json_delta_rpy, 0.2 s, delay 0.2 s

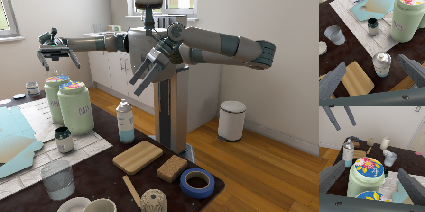R 575 -19 301, 12 92 -37, 99 -9 10, 128. L 446 361 262, 59 -31 -75, -48 -87 -2, 128. Camera 938 1040 562, -61 -67 -42, -73 68 -2

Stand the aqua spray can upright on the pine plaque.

{"left": {"position": {"x": 8.0, "y": -7.6, "z": -15.7}, "rotation": {"roll": 0.7, "pitch": 0.7, "yaw": -1.3}}}
